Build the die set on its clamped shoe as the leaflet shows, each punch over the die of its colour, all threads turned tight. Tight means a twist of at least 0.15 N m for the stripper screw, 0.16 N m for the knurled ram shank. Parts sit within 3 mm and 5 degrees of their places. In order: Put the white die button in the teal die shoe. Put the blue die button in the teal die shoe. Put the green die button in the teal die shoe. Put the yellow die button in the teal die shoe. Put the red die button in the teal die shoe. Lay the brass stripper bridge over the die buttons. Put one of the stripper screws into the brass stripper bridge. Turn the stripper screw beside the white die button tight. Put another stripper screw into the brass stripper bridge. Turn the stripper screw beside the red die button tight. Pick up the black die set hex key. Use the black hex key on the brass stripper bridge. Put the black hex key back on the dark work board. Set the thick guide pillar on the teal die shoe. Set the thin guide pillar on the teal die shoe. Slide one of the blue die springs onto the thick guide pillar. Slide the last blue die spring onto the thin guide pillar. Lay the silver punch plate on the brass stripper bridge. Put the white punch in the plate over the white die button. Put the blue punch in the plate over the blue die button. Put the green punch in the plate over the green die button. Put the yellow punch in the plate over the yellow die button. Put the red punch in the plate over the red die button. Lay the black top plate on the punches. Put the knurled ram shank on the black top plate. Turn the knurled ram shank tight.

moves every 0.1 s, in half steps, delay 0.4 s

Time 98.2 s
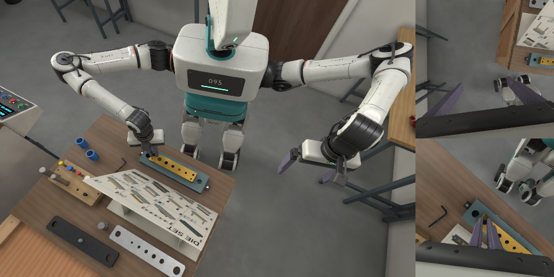C562 R445714348500600500600500498011e385631389 L577656306500600500402500520128e623595364

R500500500500608500500e500498500
R500500500500608500500
R500500500500606500500e500492502
R500500500500606500500
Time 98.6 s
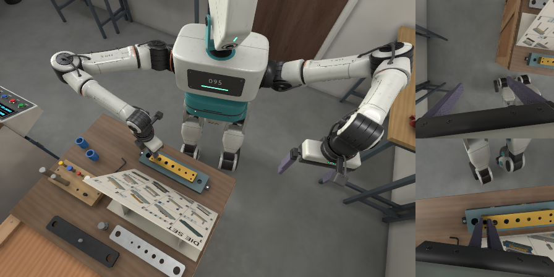C562 R445714348500600500567500426011e385630389 L577656306500600500402500520128e623595364

R500500500500608500500
R500500500500608500500
R500500500500608500500e497496503
R500500500500608500500
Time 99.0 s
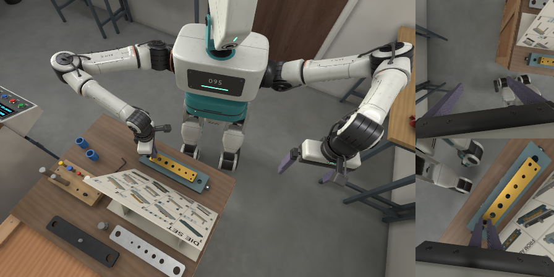C562 R445714348500600500492500400011e385629389 L577656306500600500402500520128e624595364

R500500500500606500500
R500500500500606500500e500492502
R500500500500608500500
R500500500500608500500
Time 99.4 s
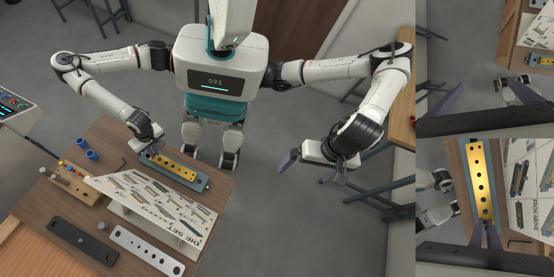C562 R445714347500600500422500438011e385629389 L577656306500600500402500520128e623595364

R500500500500608500500
R500500500500606500500e502496499
R500500500500606500500
R500500500500608500500
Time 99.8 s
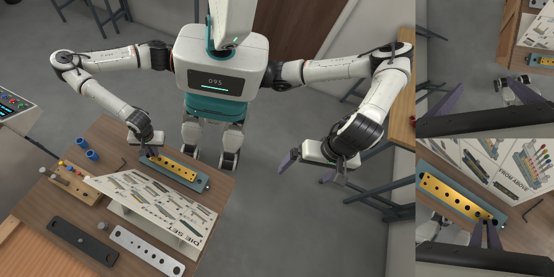C562 R445714347500600500401500514011e385628389 L577656306500600500402500520128e623595364

R500500500500608500500
R500500500500608500500e502492499
R500500500500600500510
R500500500500562500500
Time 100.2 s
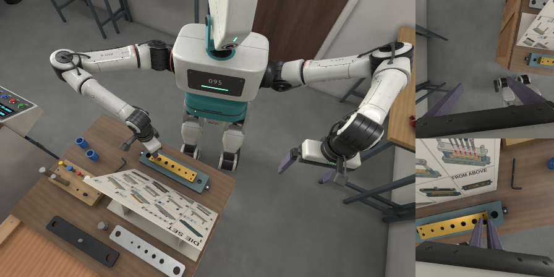C562 R445714347500600500442500581011e385628389 L577656306500600500402500520128e623595364

hold
hold
R500500500500500500500
hold
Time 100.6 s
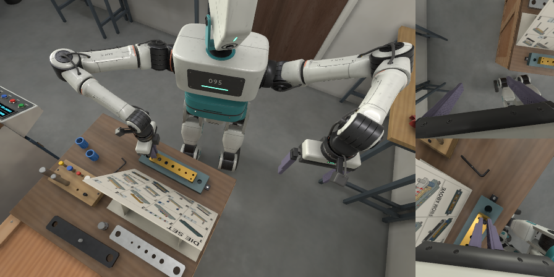C562 R445714348500600500517500598011e385628389 L577656306500600500402500520128e623595364

R500500500500492500500
R500500500500454500500
R500500500500414500500
R500500500500398500500e502498499
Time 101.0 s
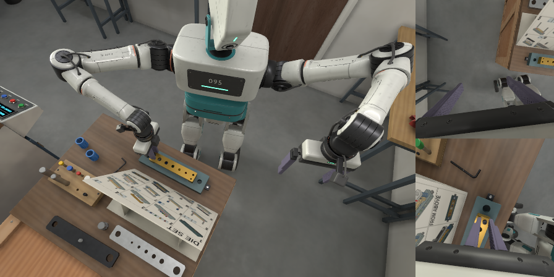C562 R445714347500600500527500596021e385628389 L577656306500600500402500520128e624595364

R500500500500394500500
R500500500500392500500
R500500500500392500500
R500500500500392500500e500498500
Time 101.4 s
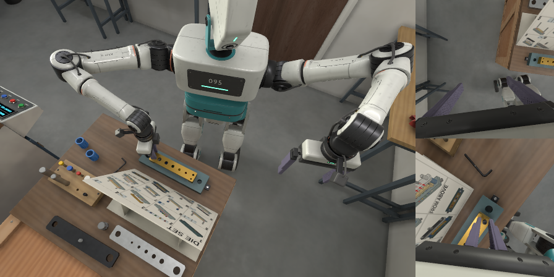C562 R445714348500600500493500600021e385629389 L577656306500600500402500520128e624595364

R500500500500394500500
R500500500500394500500
R500500500500392500500
R500500500500392500500e500498500
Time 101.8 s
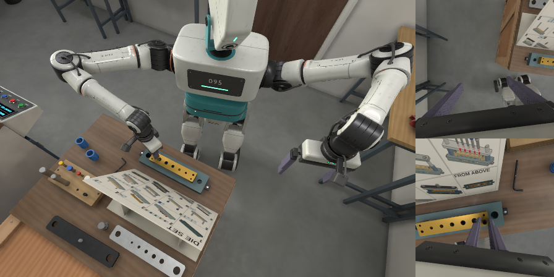C562 R445714348500600500423500564021e385629389 L577656306500600500402500520128e624595364

R500500500500392500500
R500500500500392500500
R500500500500394500500e498502501
R500500500500394500500
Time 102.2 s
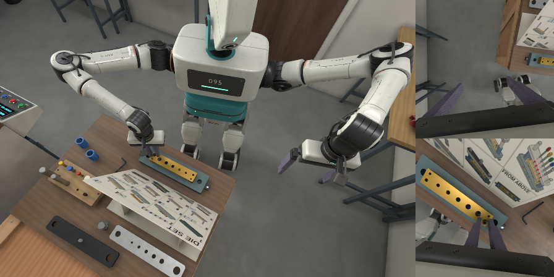C562 R445714348500600500401500488021e385630389 L577656306500600500402500520128e623595364

R500500500500392500500e500498500
R500500500500392500500
R500500500500392500500
R500500500500394500500e502500499
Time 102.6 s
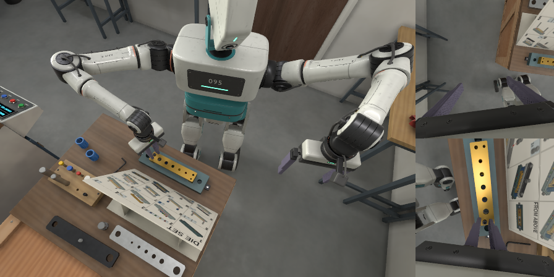C562 R445714348500600500441500420021e385630389 L577656306500600500402500520128e623595364

R500500500500394500500
R500500500500392500500
R500500502502392500500e498500501
R500500500500394500500
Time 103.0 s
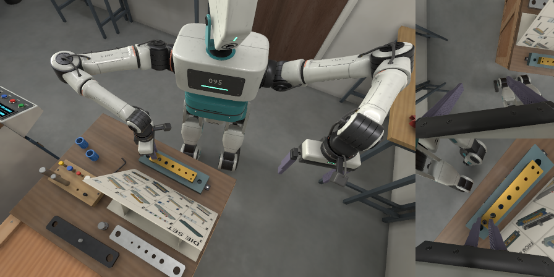C562 R445714348500600500518500402021e385630389 L577656306500600500402500520128e624595364

R500500498500394500500
R500500500500392500500e500496500
R500500500500392500500
R500500500500392502500
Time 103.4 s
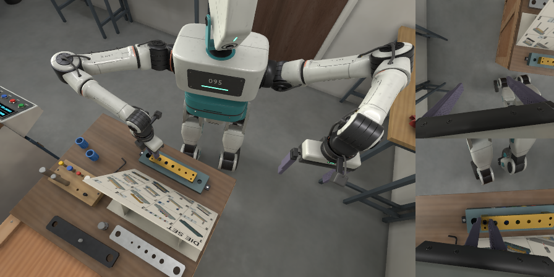C562 R445714348500600500584500446021e385630389 L577656306500600500402500520128e624595364

R500500500500400502500
R500500500500438500500
hold
R500500500500498500500
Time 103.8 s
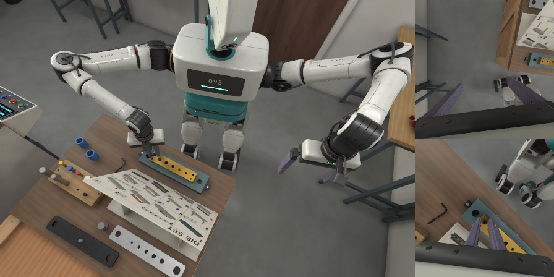C562 R445714348500600500597500523021e385630389 L577656306500600500402500520128e623595364

R500500500500500500478
hold
R500500500
hold
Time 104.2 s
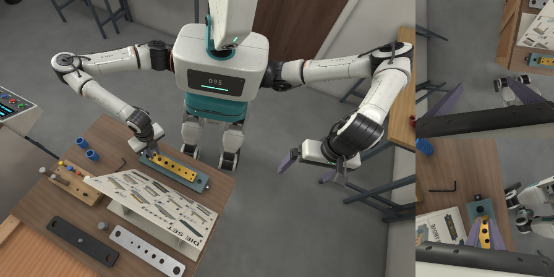C562 R445714348500600500575500566021e385631389 L577656306500600500402500520128e623595364

hold
hold
hold
hold
R500500500500546500500e502494499
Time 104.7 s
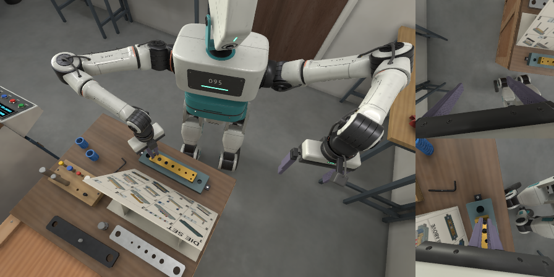C562 R445714348500600500575500566012e385631389 L577656306500600500402500520128e623595364

R500500500500590500500
R500500500500606500500
R500500500500606500500e500496500
R500500500500606500500
R500500500500608500500
R500500500500608500500e500498500
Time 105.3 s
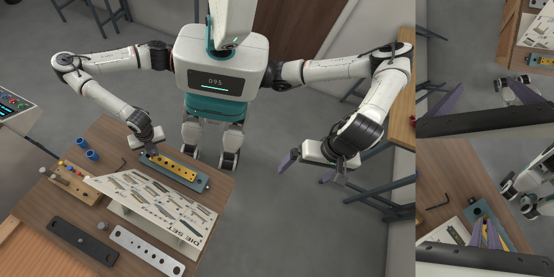C562 R445714348500600500596500528012e385630389 L577656306500600500402500520128e624595364

R500500500500608500500
R500500500500608500500
R500500500500606500500e500496502
R500500500500606500500
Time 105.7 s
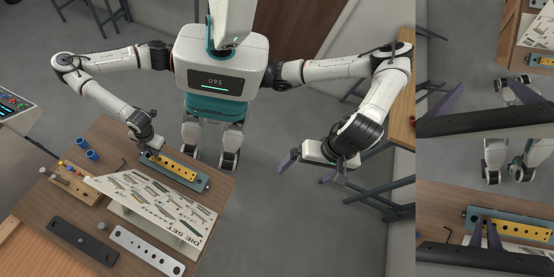C562 R445714348500600500586500449012e385630389 L577656306500600500402500520128e624595364

R500500500500608500500
R500500500500608500500e500496500
R500500500500608500500
R500500500500608500500
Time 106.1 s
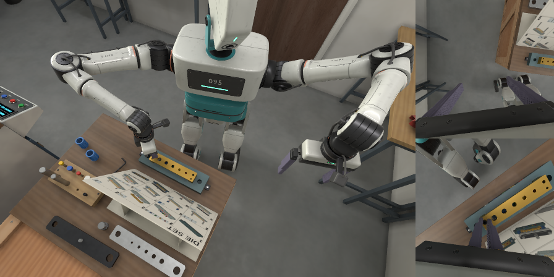C562 R445714348500600500523500403012e385630389 L577656306500600500402500520128e624595364

R500500500500606500500e502498499
R500500500500606500500
R500500500500608500500
R500500500500608500500e500496500
